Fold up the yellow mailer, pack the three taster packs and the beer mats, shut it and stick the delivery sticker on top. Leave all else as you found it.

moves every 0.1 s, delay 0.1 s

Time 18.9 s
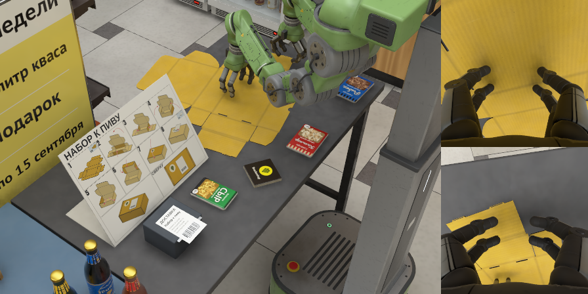C544 R559818694503600498577497436049t518465634i518531630m482531631r482468631e606778641 L513819652500600500437500423078t519546647i518452647m482454647r482544647e546768583

R466502519497489496500t500503498i500499500m500500499 L497500492500489499500
R466502518498489497500t500507499i500491498m500491497r500509497 L498499492500489499500
R466501518499489497500t500501499i500501500m500500499r500501500 L498499491500489500500
R467501518499489497500t500500498i500503501m500502501 L499499491500489500500
R469502517499490498500r500496501 L499500492500490500500
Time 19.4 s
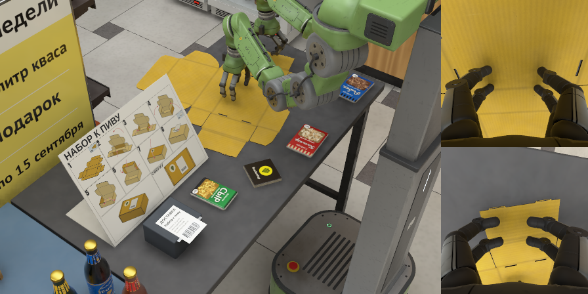C544 R540819705512599494588487454044t518469631i518529630m482529630r482471630e588763655 L511820648500600500454500411077t519546647i518454647m482454647r482546647e546770580

R480508510499494499500 L499502495500494500500
R493513502 L500505498
R501513499 L501506499
R504508498 L501504499
R506504497 L501504498
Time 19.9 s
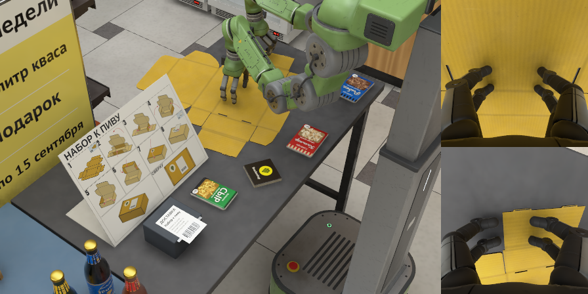C544 R536825707513599494590485459046t518469630i518531631m482531631r482469630e583756658 L511821647500600500459500409076t519546647i518454647m482454647r482546647e546770579

R507502496501500501500
R507500497501501501500 L501504499500501500500
R508500497500503500500 L501504500500503500500
R512500497500505499500 L501504502500505500500
R516500497500507500500 L502504503500507499500
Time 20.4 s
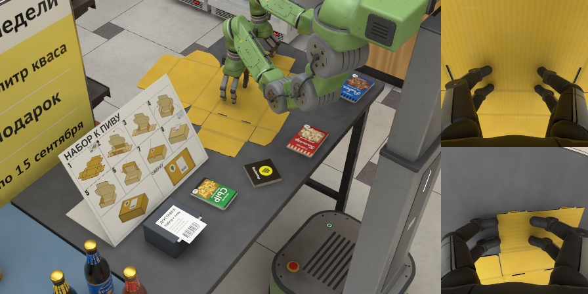C544 R540825706512599494588486455047t518468631i518531631m482531631r482468630e587761656 L511821648500600500455500411076t519546647i518454646m482454647r482547647e546770580

R520500496500509500500 L503504505500509499500r500499500
R523500494499510500500 L503503506500511500500
R524500493499511499500t500502500r500502501 L503503505500511500500r500498500
R523500493500511499500 L503503505500511500500r500498500
R520500492500510499500r500501500 L502503505500510500500
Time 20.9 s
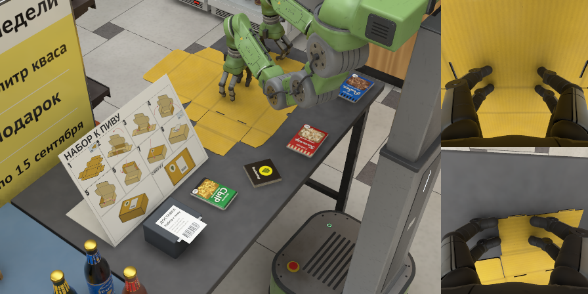C544 R551825704511599492579487440047t518469631i518531631m482531631r482469631e596770651 L512821652500600500439500420076t519546647i518454646m482454646r482546646e546768583

R517500492499508499500 L502503503500508500500
R512500495499506499500 L502503502499506500500i500499500
R507500497500504500500 L502503501499504500500
R503500497r500499500 L501503500500502500500
R502499498
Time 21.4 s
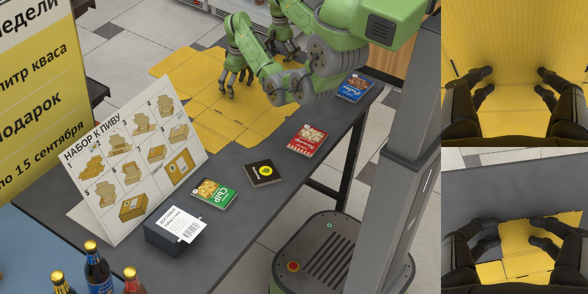C544 R557825701509599491572487432045t518470631i518531631m482531631r482469631e601773649 L513821654500600500432500427076t519546647i518455646m482455646r482546646e545768584

Rt500499500 L501503498
Lm500499501r500499501
R499500500r500502500
R497498501 Lm500498501
R496494503r500502500 Lm500498500
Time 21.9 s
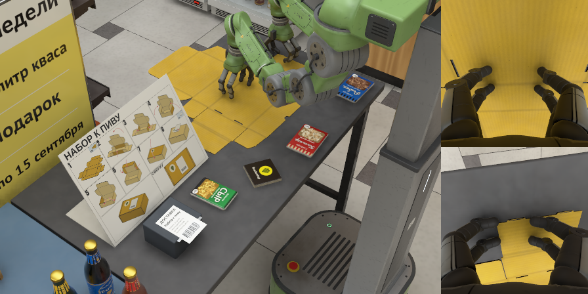C544 R556825701510599490572486432046t518469631i518531631m482531631r482469630e600772649 L513821654500600501432500427076t519546647i518454646m482455647r482546647e546768584

R497487502r500501500 Lr500500501
R499481499r500499500
R501485492r500499500
R503493486501499501500 L501501498m500498500
R505498482501499501500 L501500498
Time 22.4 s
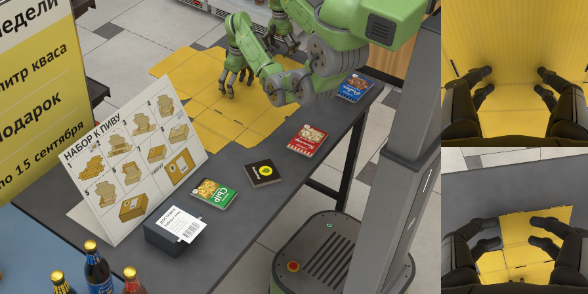C544 R556819699509599491573488433046t518469631i518531631m482531631r482469630e600773648 L513821654499600500432500427076t519546647i518454646m482454647r482546647e546768584

R505498482501500501500 L501499498
R505499482501500502500 L501498498m500501500
R506498479502500502500 L501498497r500500499
R510496467503499503500 L502498488500496500500
R513495454503499504500 L503499480500493500500
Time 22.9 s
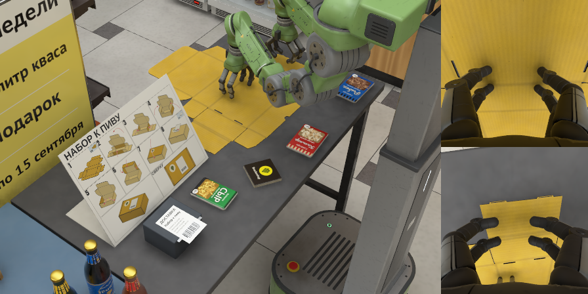C544 R559818688505600496574494433046t518469631i518531631m482531631r482469630e608779637 L513821652500600500434500425076t519546647i518454646m482454647r482546647e546768582

R515494447503499504500 L503503483500495500500
R515495447504499504500e532509463 L501508492500498500500e500508496
R512496450504499504500e533522465 L500509499e498511501
R507498453503499504500e529513472 L500512499i500501500e499509501
R502499453502498504500e533490474 L501513498r500500501e501504498
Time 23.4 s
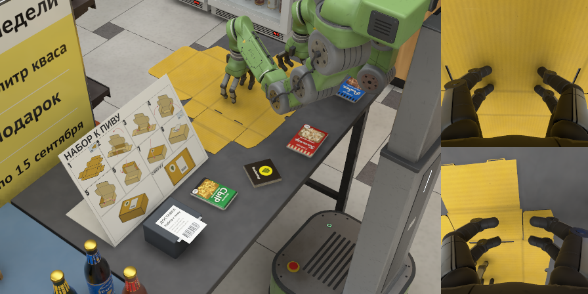C544 R566815661496600504575506434046t518469631i518531631m482531631r482469630e625785618 L514822648499600501437500422077t519547647i518454646m482454646r482546646e547771580

R497500452503498504500e525510483 L501514497t500499500i500500501
R489502450503499505500e521509489 Le502502496
R482504449503499505500e517504495 Lt500498500
R477505450503499505500e511499500
R474508452503499506500e503500503
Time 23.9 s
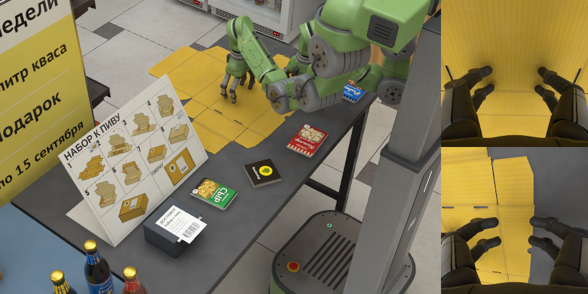C544 R560816634487598512576518437046t518469631i518531631m482531631r482469630e635787612 L514822648499600501437500422077t519547647i518454646m482454646r482547646e547770579

R476510456503498506500e501500503 Li500499502m500499501
R481510461503498505500e500500503 Lt500497500r500499502
R489511476e502500502
R495512492e504501501 Lr500499502
R498509500499500501500e505500501 Lr500499502
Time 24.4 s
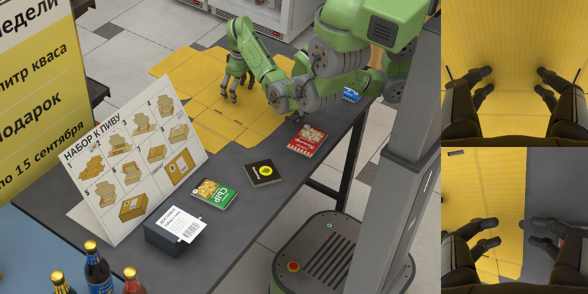C544 R552821618481597517575526440046t518469631i518531631m482531631r482469630e636787614 L514821648499600501437501422075t519545647i518454646m482454647r482546646e547770579

Re503500501 Lt500501500
R499501501e501500500
Re501500500
Re500500500
Re500500500
Re500500500 Lr500498501
Re500500500
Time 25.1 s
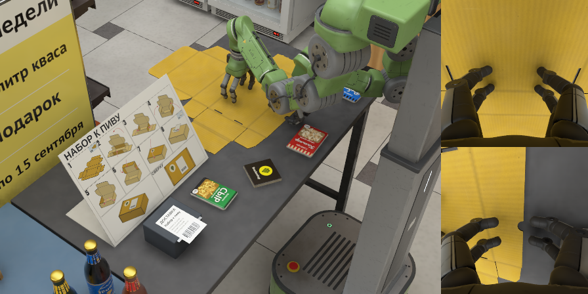C544 R552822618480597516575526439046t518469631i518531631m482531631r482469630e637787614 L514821648499600501437500422075t519545647i518454646m482454647r482546647e547770579

R498501502e499500500
R497502503e499500500
Re499500500 Lm500498500
Re500501500
Re500501500 Li500498501
Re500500500
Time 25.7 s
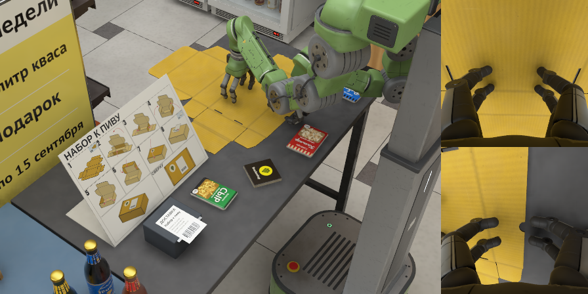C544 R551823619480597516575526439046t518469631i518531631m482531631r482469630e636787614 L514821648499600501437501422075t519545647i518454646m482454647r482546646e547771579

hold
hold
R496504502
R494507504
R492506507
R490502508 Lm500499499
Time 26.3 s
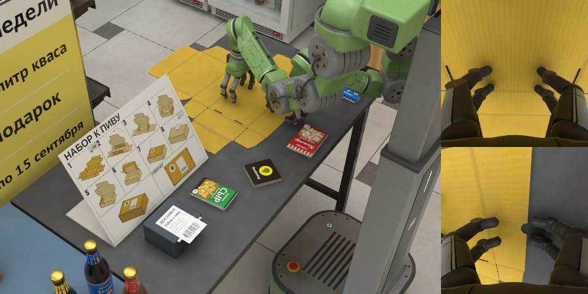C544 R550824620480597516575526439046t518469631i518531631m482531631r482469630e635787614 L514821648499600501437501422076t519545647i518454646m482454647r482546646e547771579

R492501506 Li500499502
Ri500498500
R496501503503501503500i500496500m500496500 Li500498502
R497499502506501506500i500495500m500495500 Lm500501501
R498496502508500510500i500494500m500494500
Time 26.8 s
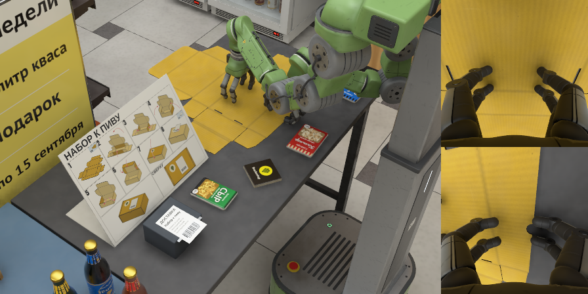C544 R549824621477595519574530440050t518469631i518535631m482535631r482469630e636787614 L514821648500600501437501422075t519545647i518454647m482453646r482546646e547770579

R499493501510500513500i500494500 Li500498501
R499492501510500513500i500493499m500493499
R498493501510500512500i500492499m500492499 Li500498501r500498502
R498492502509500512500i500492498m500491498
R497492502507499510500i500491498
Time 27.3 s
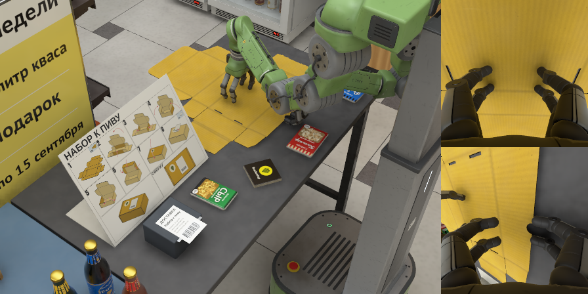C544 R549820620458584535565554447049t518469631i518534632m482534631r482469630e647785618 L514821648499600501437501422076t519545647i518454647m482454647r482546647e547770580

R496492502504499506500i500491498m500491498
R495492503502500503500i500491498m500491498 Lr500498501
R493491505m500491498
R492489505
R491488506i500492498m500491498
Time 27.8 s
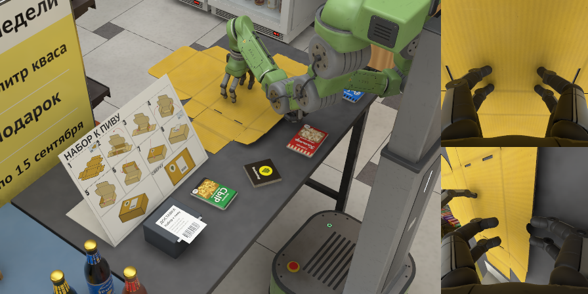C544 R548815621454580537562560449043t518469631i518528630m482528630r482469630e648785618 L514821648499600501437500422076t519545647i518454647m482454647r482546647e547770580

R494491505i500501500m500501500
R495491504i500505501m500505501
R495491504m500506501 Lr500498501
R494492505i500503501
R494493504
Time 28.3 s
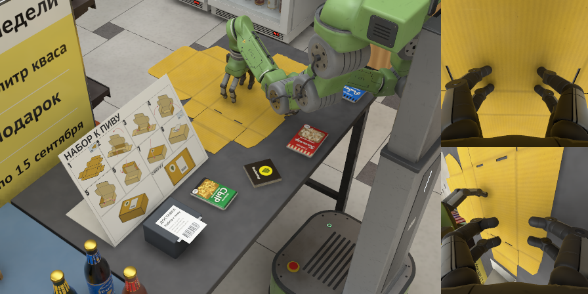C544 R545810623453580538562560450045t518469631i518530630m482530630r482469630e644786617 L513821648499600501437501422076t519545647i518454647m482454647r482546647e547770580

R500497500 Li500499501
R508502495499500499500i500501500
R510508494499500498500
R509511495
R508513497499500499500
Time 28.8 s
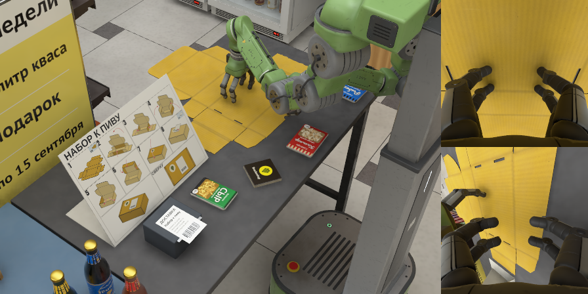C544 R549812621455581537563559449046t518469631i518531631m482531630r482469630e647786618 L513821648499600501437501422076t519545647i518454647m482454647r482546646e547770579

R507514498499500499500
R504518502499500498500
R501521507498500498500 Lm500500499
R495514516498500498500
R491504521498500498500
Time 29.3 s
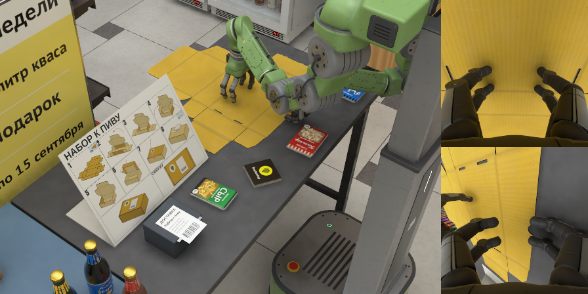C544 R550820624457583535565555448046t518469631i518531631m482531630r482469630e650785617 L514821648499600501437501422076t519545647i518454646m482454646r482546646e547770579

R493493521498500498500
R497487517498500497500 Lm500500501
R498489510
R498496505
R499500502
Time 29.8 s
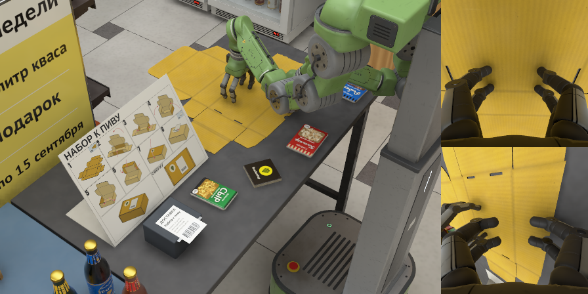C544 R548816631460586533566552446046t518469631i518531631m482531630r482469630e646786614 L514821648499600501437500422076t519545647i518454646m482454647r482546646e547770580

Li500500501
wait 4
R500500500
Lm500500499
hold
hold
R500496494497500496500
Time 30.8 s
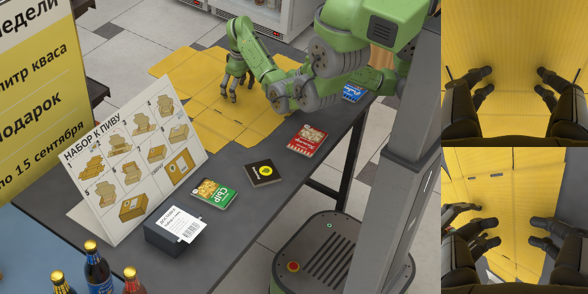C544 R549816631460585533566552446046t518469631i518531631m482531630r482469630e647786614 L514821648499600501437500422076t519545647i518454646m482454646r482546646e547770579

R502491487494500493500 Lm500500501
R502488484494500492500
R501492484493500491500
R501511482491500489500
R502530481491500488500
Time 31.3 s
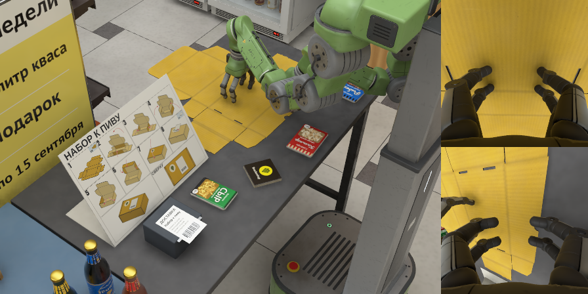C544 R550813623471593523572537442046t518469631i518531631m482531630r482469630e637787614 L514821648499600501437500422076t519545647i518454646m482454647r482546646e547770579

R502528488494500492500
R500517496
R499508500
R500503500499500500500
hold
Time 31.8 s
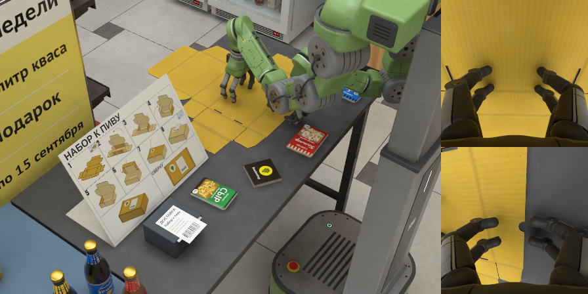C544 R551823619480597517575526439046t518469631i518531631m482531630r482469630e636787614 L514821648499600501437500422076t519545647i518454646m482454647r482546646e547770579

R499500501 Lr500497502
Li500500502
R497503503
R495505505
R492504507 Lr500497501
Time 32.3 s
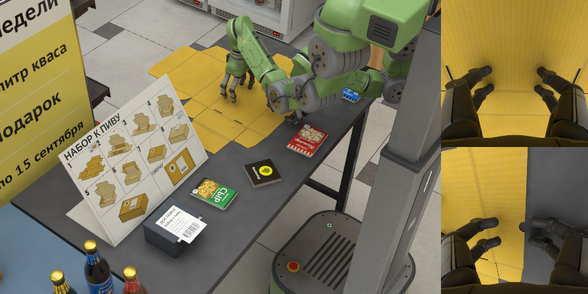C544 R550824619480597516575526439046t518469631i518531631m482531630r482469630e635787614 L514821648499600501437500422076t519545647i518454647m482454647r482546647e547770580

R491502508
R493501506
R495501504501500501500
R497500503503500503500i500496501m500496501
R498498502505500506500i500495500m500495501
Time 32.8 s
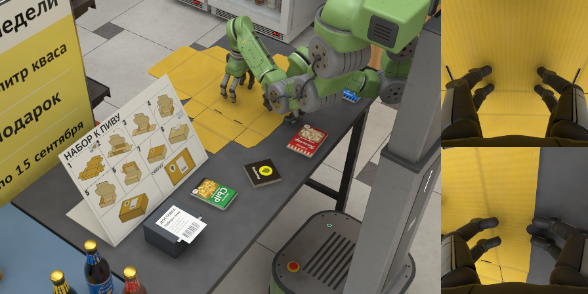C544 R548824621480597516575526439050t518469631i518535630m482535630r482469630e634787613 L513821648499600501437501422076t519545647i518454647m482454647r482546647e547770580

R499496502508500510500i500494500m500494500
R499494501510500513500m500493500 Li500501501
R499492501511500513500i500493499m500492499
R499492501510500512500i500492499
R498492501509499511500i500491498m500491498
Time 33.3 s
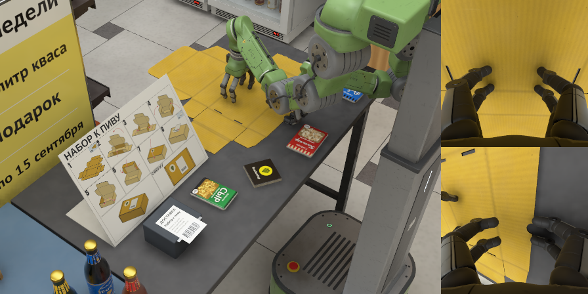C544 R549821621463588530568548445050t518469631i518535632m482535632r482469630e645786616 L513821648499600501437501422076t519545647i518454647m482454647r482546647e547770580

R498492502508499510500i500491498m500490498
R496491503505500507500i500490498
R495492504i500490498m500490498
R493491505
R492490506i500491498m500490498
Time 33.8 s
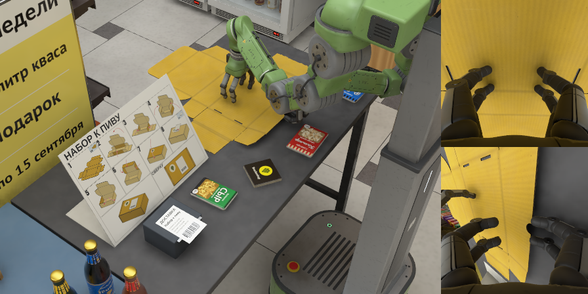C544 R549817621454581537563559450048t518469631i518533631m482533631r482469630e649785619 L513821648499600501437501422076t519545647i518454647m482454647r482546647e547770580

R491488507i500491498
R491489507i500491498m500490498
R490490507i500491498
R490491508
R490492508i500495500
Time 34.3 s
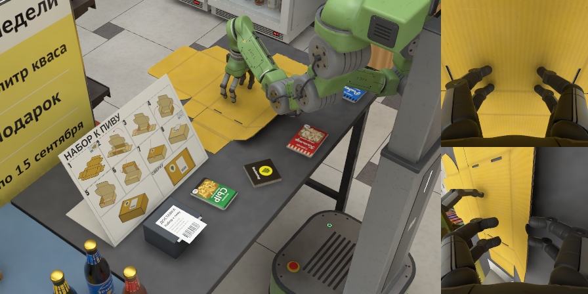C544 R547811622454581537563559450043t518469631i518527629m482528629r482469630e645786617 L513821648499600502437501422076t519545647i518454647m482454647r482546647e547770580

R491494507i500497501m500496501 Li500501501
R497498502500500500500i500500502m500498502 Li500501500r500498500
R506503496499500499500i500504502m500504502
R510507493499500499500i500506501m500506501
R509511495m500506500
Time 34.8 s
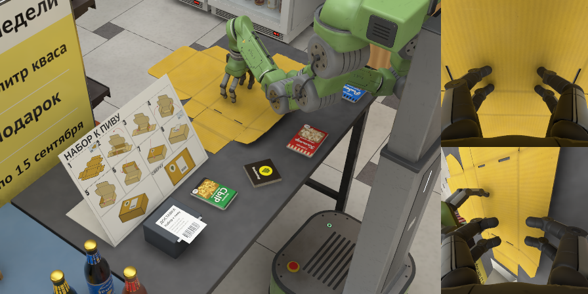C544 R547810623454581537563559449042t518469631i518527630m482526630r482469630e646786617 L513822648499600501437501422076t519546646i518454646m482454647r482546646e547770579

R509513496499500499500i500503500m500504500 Lr500497501
R508514497i500502500
R504517502499500498500 Lt500501500i500501501m500499500
R500520508499500498500
R495514515498500498500 Lr500497502
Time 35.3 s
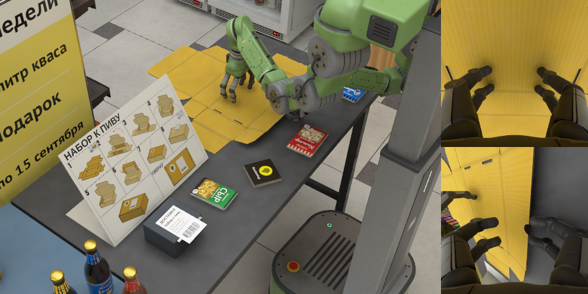C544 R551818622456583536564557448046t518469631i518531631m482531630r482469630e650785618 L513822648499600501437501422076t519546646i518454646m482454646r482546646e547770579

R492504520498500498500 Li500502502
R493493520498500498500
R496487517498500497500
R498489511i500499500
R499494506
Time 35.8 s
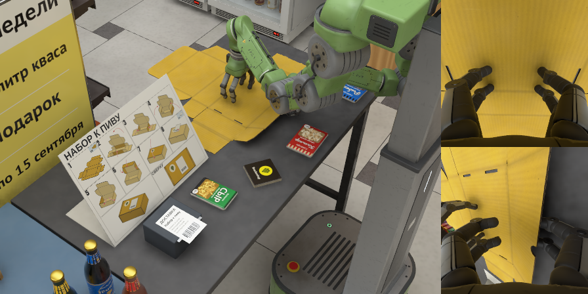C544 R548817631459586532567552446048t518469631i518532631m482533631r482469630e647786614 L513821648499600501437501422077t519546646i518454646m482454647r482546646e547770580

Rm500498500
Ri500497499m500497499
hold
Rm500496499
R499499502499500499500i500496499
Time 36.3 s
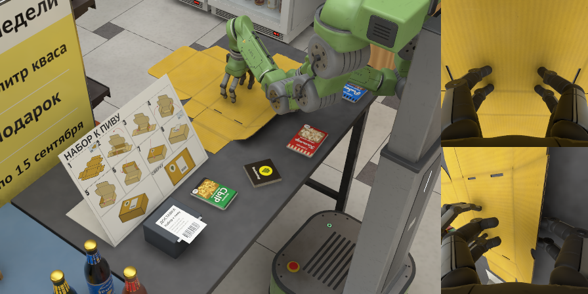C544 R548816631460585533567552446048t518469631i518533631m482533631r482469630e647786614 L513821648499600501437501422077t519546646i518454646m482454647r482546646e547770580

R498493511497500497500m500496499
R498488522495500494500 Lr500496501
R497487528494499492500m500496499
R495489530493499491500i500496499
R494494531493500490500
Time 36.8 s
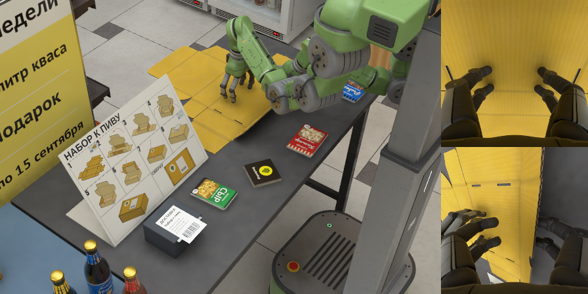C544 R548812640467591526571542443047t518469631i518532631m482532631r482469630e635787612 L513821648499600501437501422077t519546646i518454647m482454647r482546646e547770579

R492498531493501490500i500496498m500495498 Lr500497502
R491502529493500490500i500495498
R490504527493500490500
R488506524493500490500
R486508520493500491500
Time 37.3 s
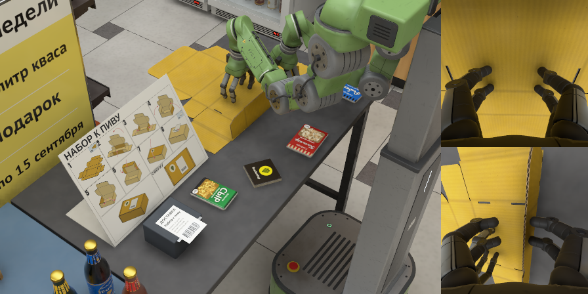C544 R545812654484598513576520439046t518469631i518531630m482531630r482469630e616786620 L513821648499600501437500422077t519546646i518454647m482454647r482546647e547770580

R487510515494500491500i500497500m500497500
R489511512495500492500
R491511509495500494500
R493510507497500496500i500497500
R495509505498500497500m500495501 Lr500497501
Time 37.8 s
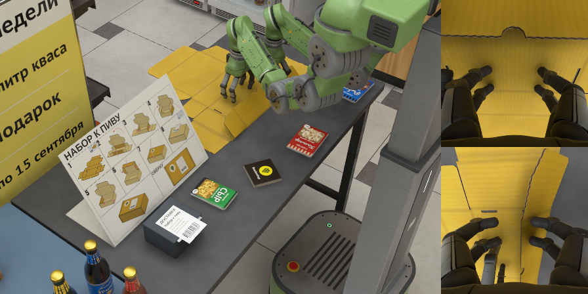C544 R540817660498600501578503437049t518469631i518533630m482534630r482469630e605782627 L513821648499600501437500422077t519546646i518454647m482454647r482546647e547770580

R498506503499500498500i500493501m500493501
R504500499i500492501m500491501
R510494494i500491501 Lr500497500
R515490489m500492501
R520488485m500495500 Le501508498
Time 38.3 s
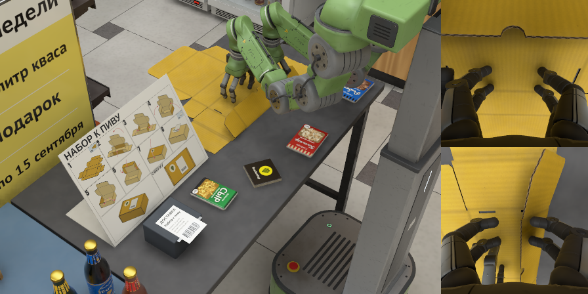C544 R542815658500600500578500437044t518469631i518529631m482529631r482469630e607780625 L513821648499600501437501422077t519546646i518454647m482454647r482546646e547768579

R522491483
R525490481i500503500m500499500 Lt500499500
R521478485i500504500m500501500
R514472493499501499500i500504500m500502500 Lr500496502
R501480510497511499500m500502500
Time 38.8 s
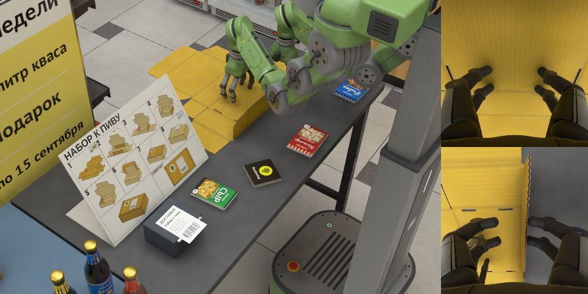C544 R553808651499600501578501437045t518469631i518529631m482527631r482469630e618772620 L513822648500600501437501422076t519546646i518454646m482454646r482547646e547771580

R492494526495523499500m500503500
R487502536494528499500m500503500 Lr500496502
R487504537494529499500 L502514496
R487504536495530499500 L501508497i500503501
R487504535496530499500 L499501498
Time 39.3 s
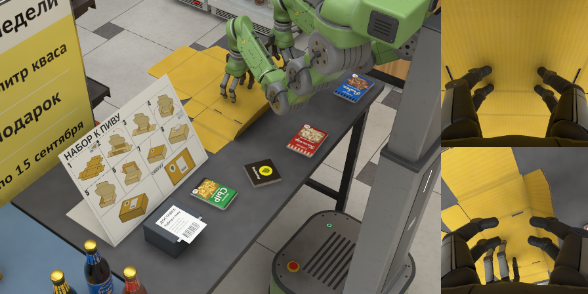C544 R549805665500600491544492410046t518469631i518531631m482530631r482469630e607768631 L513821648499600501437500422077t519546646i518453647m482454647r482546647e547771580

R486505533496530500500 L498497493
R486507531495530500500e486492523 L498493486e500510492
R485510528495529500500e489481520 L503493484i500500499r500500499e502512490
R484513525496529501500e489489519 L508497486i500498499r500503499
R482516524497530501500 L507501489500500500500
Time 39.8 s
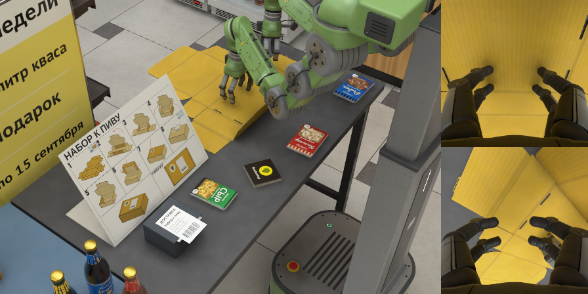C544 R540810683494598482490482402046t518469631i518531631m482531631r482469630e599763644 L513819643500600500437500422074t519546646i518456647m482454647r482542648e548776576

R482521523496530500500 L502506490
R480521522496530500500 L499510494
R481521520496529500500 L499512498
R487517513498519501500 L501513499r500501500
R495513504 L502515498
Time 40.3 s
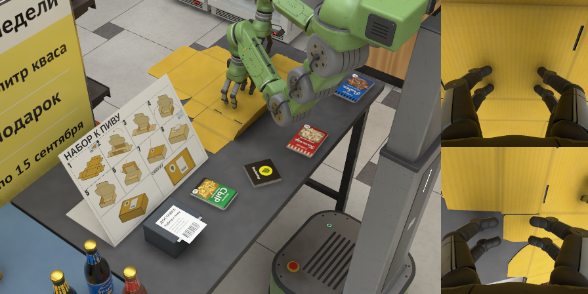C544 R531820695486597479441474423046t518469631i518531631m482531631r482469630e593762653 L514822641499600501437500422075t519546646i518455646m482454646r482546646e549777574

R498508500 L501516498
Lm500499501
Li500498502e501500497
R499501500500500500500
R499501500 Lt500499501i500497502m500498501r500498502
